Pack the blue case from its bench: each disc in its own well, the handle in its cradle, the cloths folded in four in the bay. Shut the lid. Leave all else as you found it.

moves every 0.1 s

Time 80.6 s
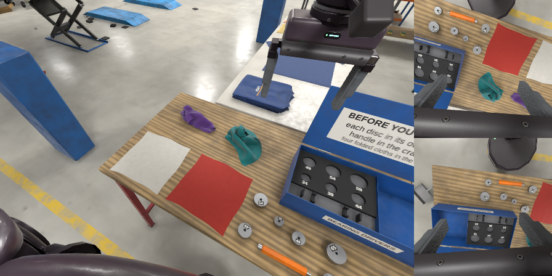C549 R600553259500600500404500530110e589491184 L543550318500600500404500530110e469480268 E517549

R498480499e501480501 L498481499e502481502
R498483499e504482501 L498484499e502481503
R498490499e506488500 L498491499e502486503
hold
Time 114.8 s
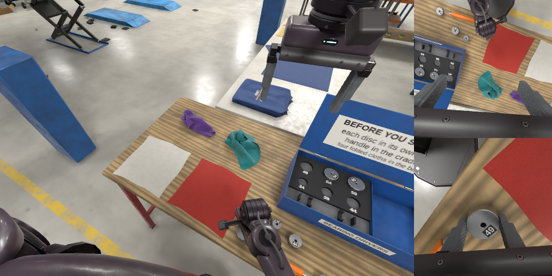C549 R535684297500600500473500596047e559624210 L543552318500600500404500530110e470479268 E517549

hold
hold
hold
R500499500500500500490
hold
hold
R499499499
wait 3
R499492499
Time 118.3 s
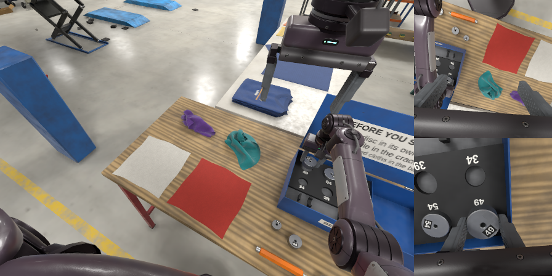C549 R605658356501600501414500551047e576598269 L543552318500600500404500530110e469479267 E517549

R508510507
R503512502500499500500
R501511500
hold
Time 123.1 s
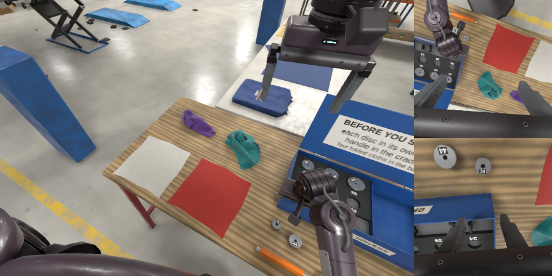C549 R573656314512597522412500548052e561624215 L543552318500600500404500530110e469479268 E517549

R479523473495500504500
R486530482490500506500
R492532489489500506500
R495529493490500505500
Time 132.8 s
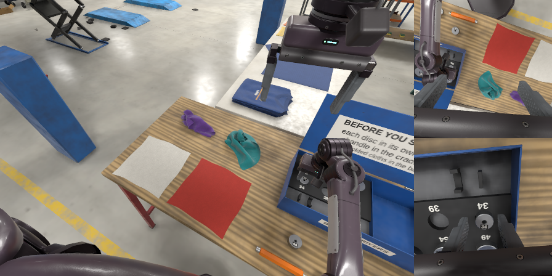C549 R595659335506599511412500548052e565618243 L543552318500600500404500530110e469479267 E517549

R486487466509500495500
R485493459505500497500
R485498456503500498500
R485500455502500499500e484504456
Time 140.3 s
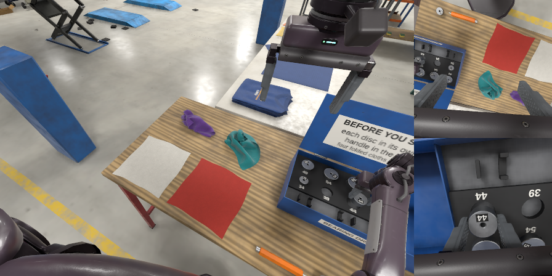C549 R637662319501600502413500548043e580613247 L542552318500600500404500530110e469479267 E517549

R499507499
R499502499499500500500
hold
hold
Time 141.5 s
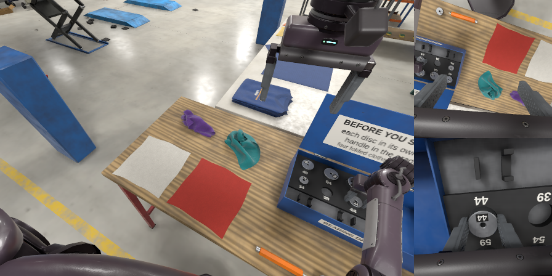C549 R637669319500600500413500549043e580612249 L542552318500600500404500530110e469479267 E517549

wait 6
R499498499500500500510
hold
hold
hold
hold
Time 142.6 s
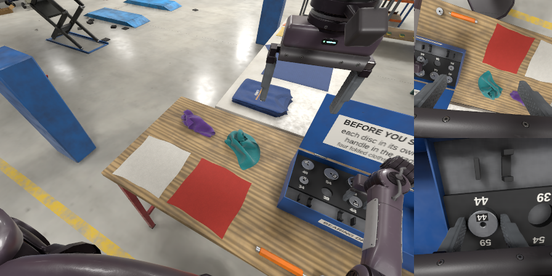C549 R637669319500600500413500549053e580612249 L542552318500600500404500530110e469479267 E517549

hold
R498499499
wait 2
R499492499
R498485498501500500500
R496482495504500498500
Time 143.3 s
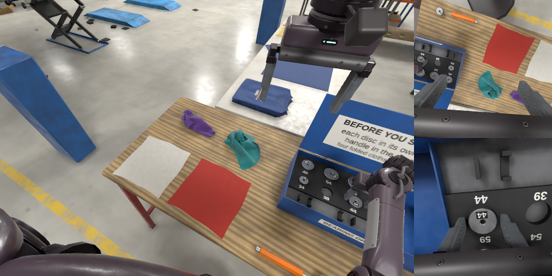C549 R636666319500600500413500548053e580613248 L543552318500600500404500530110e469479267 E517549

R493482491507500496500
R490481487510500494500
R487482483512500493500
R482486477510500495500
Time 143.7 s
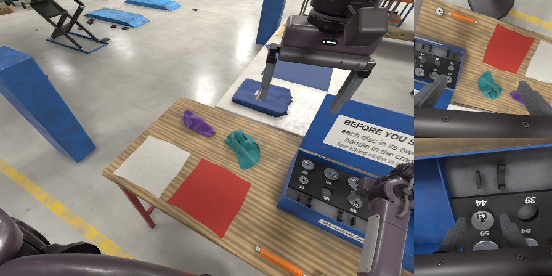C549 R633658314508599515413500548053e572620237 L542552318500600500404500530110e469479267 E517549

R477491472506500497500
R473497468504500498500
R470501466502500499500
R469502465501500499500e477503463
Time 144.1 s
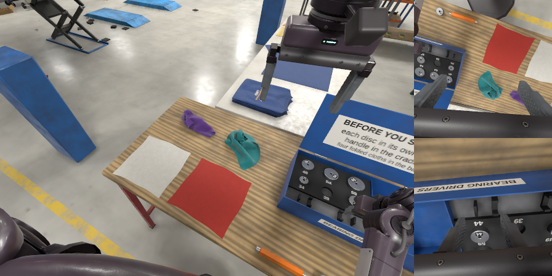C549 R622656300512597522413500549053e559624222 L543552318500600500404500530110e469479268 E517549

R469502465501500499500e476500463
R471504466e475498466
R473508468e476495470
R475511470497500502500e483494473
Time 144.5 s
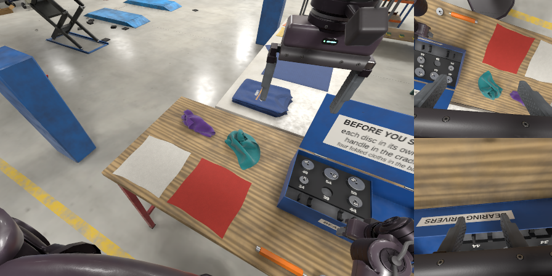C549 R610658286513596523413500549053e547623206 L543552318500600500404500530110e469479268 E517549

R478514471494500503500
R479516472493500504500
R480517472494500504500
R480517472494500503500
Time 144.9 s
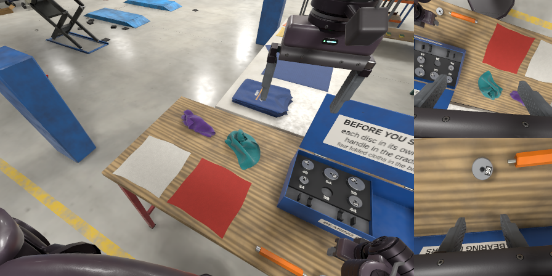C549 R600665273508599515413500549053e542620196 L543552318500600500404500530110e469479268 E517549

R480517473493500503500
R484518478493500504500
R489520483494500504500
R493518489494500503500
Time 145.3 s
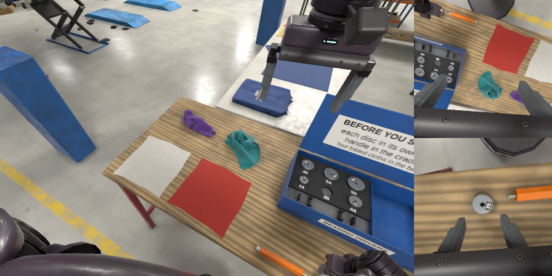C549 R594674264502600505413500549053e540617190 L543552318500600500404500530110e470479268 E517549

R495515492495500502500
R497508496
R498502498499500501500
hold
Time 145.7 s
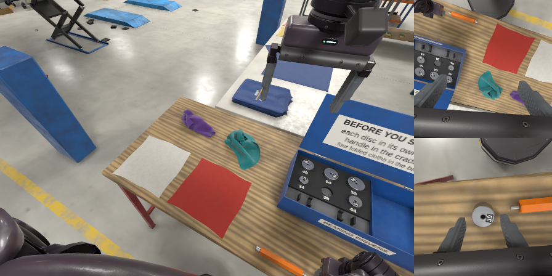C549 R593678262500600500413500549053e541617190 L543552318500600500404500530110e469479268 E517549

hold
R499505500
R499511500
R498513499
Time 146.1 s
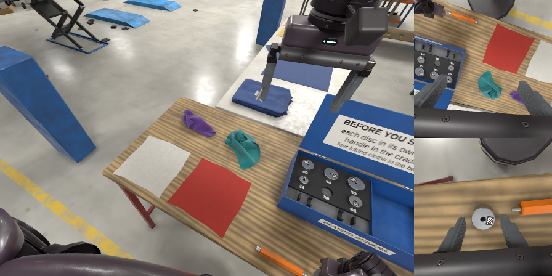C549 R593680262500600500413500549053e540618191 L543552318500600500404500530110e470479268 E517549

R498512499
R499507499
R499502499
hold
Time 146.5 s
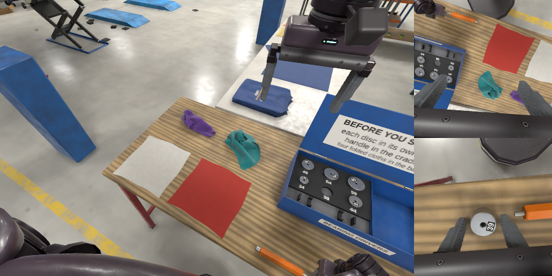C549 R593684262500600500413500549053e538618193 L543552318500600500404500530110e470479268 E517549

hold
R499499499501500500477
hold
hold
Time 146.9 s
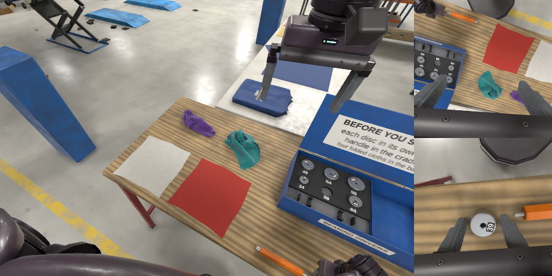C549 R593684261500600501413499549053e536618193 L543552318500600500404500530110e470479268 E517549

hold
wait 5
R499500499500500500490
R500500500
hold
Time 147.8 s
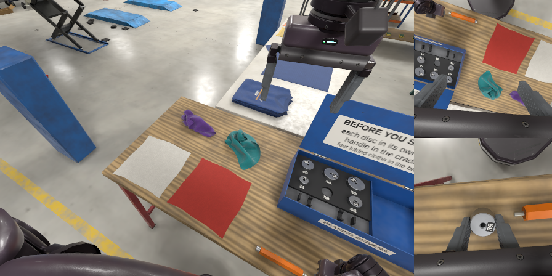C549 R593684262500600500413499549037e537618194 L543552318500600500404500530110e470479268 E517549

hold
hold
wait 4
Re506502502
R499498499e508502503
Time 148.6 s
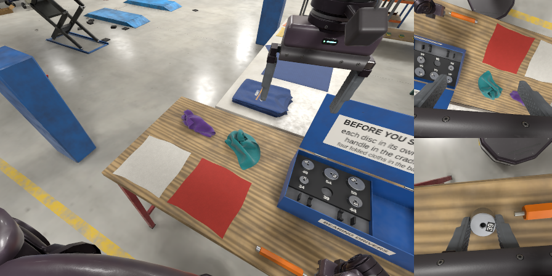C549 R593684262500600500413500549037e537618194 L543552318500600500404500530110e470479268 E517549

R499491499e512502497
R500482503501500499500e515501492
R503474508503500498500e516500492
R506469516506500497500
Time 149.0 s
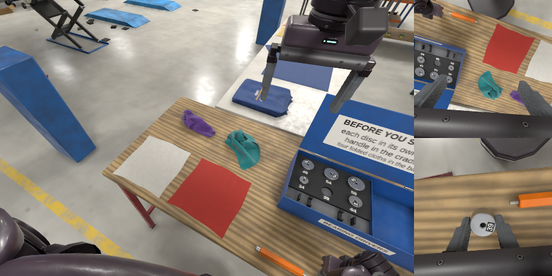C549 R594675264502600504413500549037e542618191 L543552318500600500404500530110e469479268 E517549

R509467525508500495500
R511465531510500494500
R512464533511500494500
R512466534511500495500
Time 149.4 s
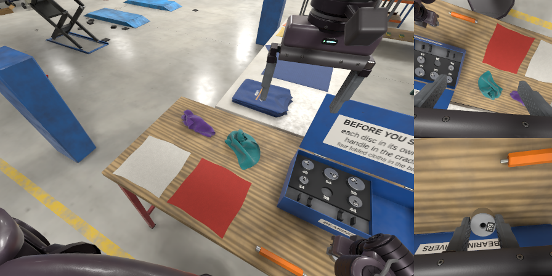C549 R599660278510598519413500549037e548620194 L543552318500600500404500530110e469479268 E517549

R513471537509500495500
R513478540506500496500
R512488542
R512495544499499501500
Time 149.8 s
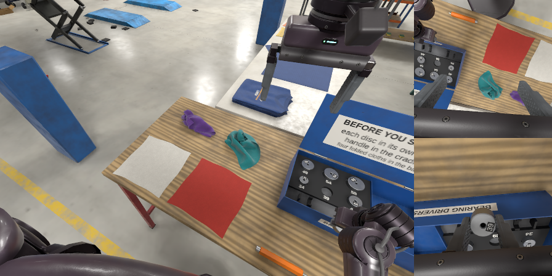C549 R606653297514596525413500548037e558623206 L543552318500600500404500530110e469479268 E517549

R512499544498500502500
R511501544498500501500
R510501543498500501500
R510501539497500502500
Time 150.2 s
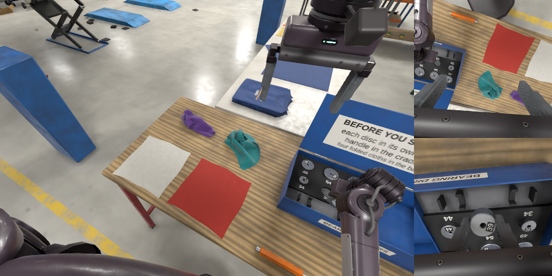C549 R611654316511597520413500549037e567623225 L543552318500600500404500530110e469479267 E517549

R509504532496500503500e515488545
R508507525494500503500e515485543
R509509520492500504500e514483540
R508510516491500505500e510483537
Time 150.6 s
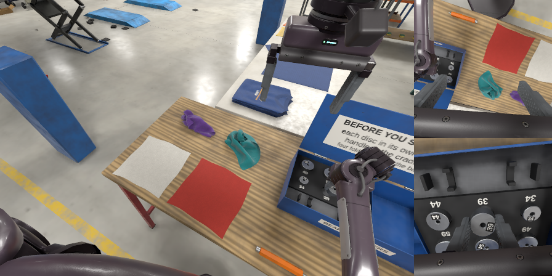C549 R616658327505599510413500549037e573617244 L543552318500600500404500530110e469479267 E517549

R505510511493500504500e506485529
R502510506494500503500
R500511502495500502500
R499509501497500501500
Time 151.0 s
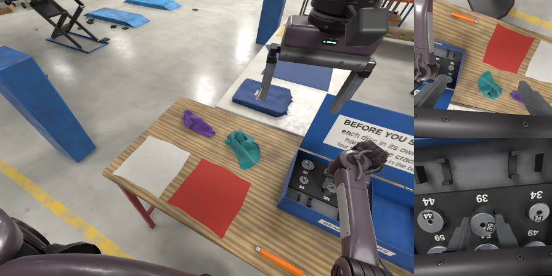C549 R617663330500600500413500549037e575612253 L543552318500600500404500530110e469479267 E517549

R498504500
R498500499
hold
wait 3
R499498499
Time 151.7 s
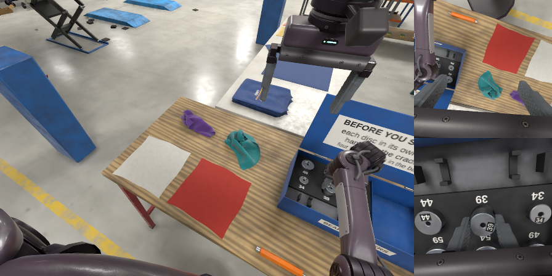C549 R617664330500600500413500549037e575611254 L543552318500600500404500530110e469479267 E517549

hold
hold
R498501499
R498504498
R498506498
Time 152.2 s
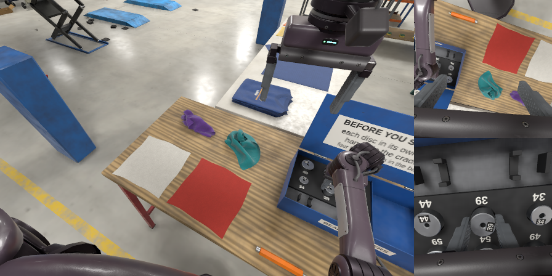C549 R617666330500600500413500549037e574612254 L543552318500600500404500530110e469479267 E517549

R498505499
R498505499
R499504499
R499502499
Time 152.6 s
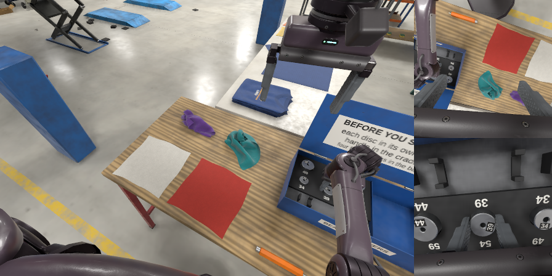C549 R617668330500600500413500549037e573612254 L543552318500600500404500530110e469479267 E517549

hold
hold
R499498499500500500511
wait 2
R498499499
hold
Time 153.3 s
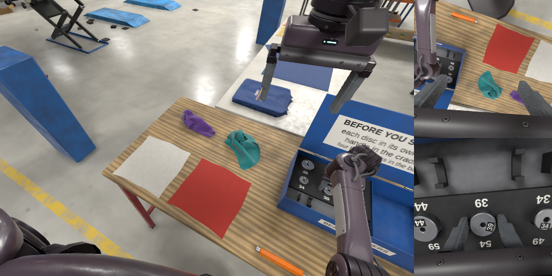C549 R617668330500600500413500549048e573612254 L543552318500600500404500530110e469479267 E517549

hold
hold
hold
R499491499
R499483498500499500503
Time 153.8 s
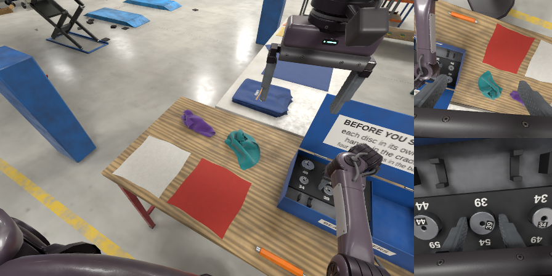C549 R617666330500600500413500548048e574612254 L543552318500600500404500530110e469479267 E517549

R497482495502496499500
R494485492503492497500
R490487490504489496500
R489488488505486496500
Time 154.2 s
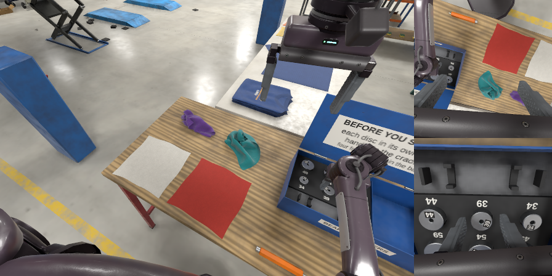C549 R614660327504600506407502536051e574615247 L543552318500600500404500530110e469479267 E517549

R488490487506485496500
R487491487506485495500
R486493486504485495500
R485495485502484496500
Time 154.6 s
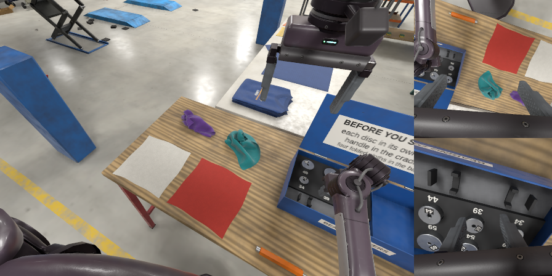C549 R609657321509599515401507513051e571620235 L543552318500600500404500530110e469479267 E517549

R484497485500484497500
R482499485499484497500
R482500484499484497500
R482500483499484497500
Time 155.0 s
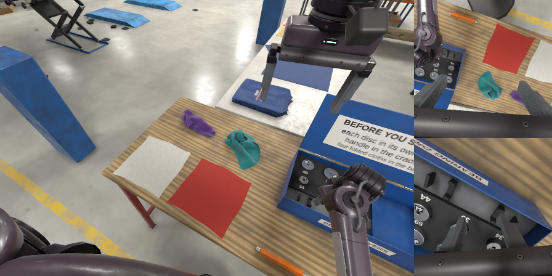C549 R602656314509598516401511488051e568623226 L543552318500600500404500530110e469479268 E517549

R481500483499484497500
R481501484499484497500
R482501484499484497500
R482501484499483497500
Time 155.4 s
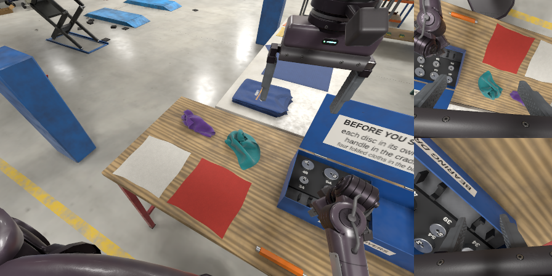C549 R594657307510598517408516464051e566624216 L543552318500600500404500530110e469479268 E517549

R481502484499483497500
R481503483499484497500
R480504481498485498500
R477506478497485499500
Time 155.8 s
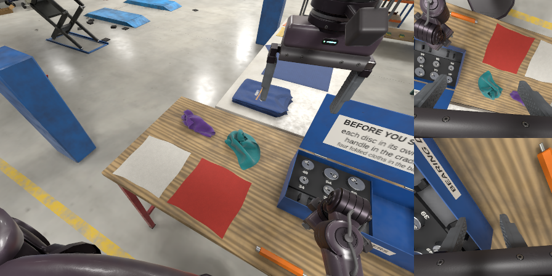C549 R586659300509598517421518442051e563623206 L543552318500600500404500530110e469479268 E517549

R474510476496485499500
R473513474495485500500
R473514473495485501500
R472514473495485501500e498494479
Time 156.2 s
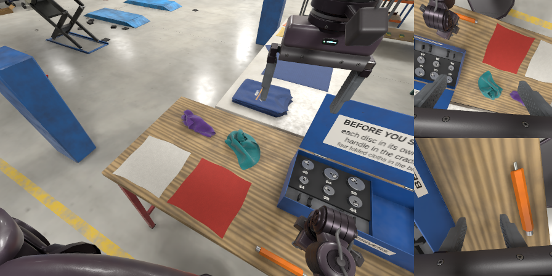C549 R574665288505599512436513424051e560621195 L543552318500600500404500530110e469479268 E517549

R472514473495485500500
R475515474495486500500
R480516479495490502500
R485518484495494503500
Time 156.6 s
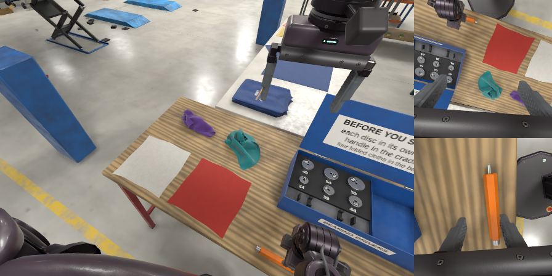C549 R565672278502600505451505413051e560618186 L543552318500600500404500530110e470479268 E517549

R490519489495497502500
R494516493496499502500
R497509496498500501500
hold
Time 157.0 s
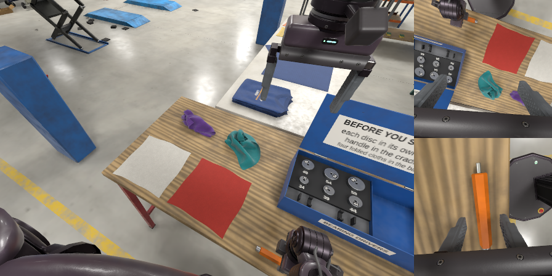C549 R563678276500600500453500412051e557618186 L543552318500600500404500530110e470479268 E517549

hold
hold
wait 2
R499500500
hold
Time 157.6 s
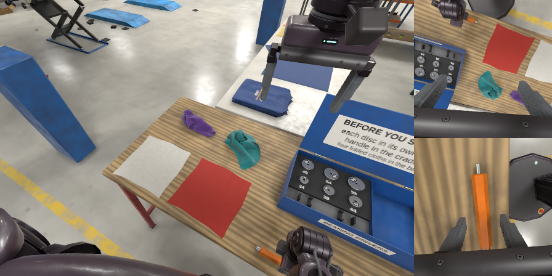C549 R563678276500600500453500412051e557618186 L543552318500600500404500530110e470479268 E517549

hold
R499499500
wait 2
R499504499500500500493
R499509499
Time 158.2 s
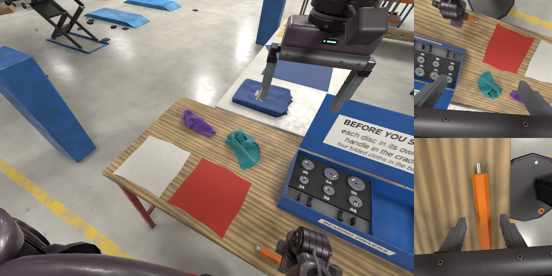C549 R563679276500600500453500412051e556618186 L543552318500600500404500530110e470479268 E517549

R499512499
R499512500
R499511500
R499509500
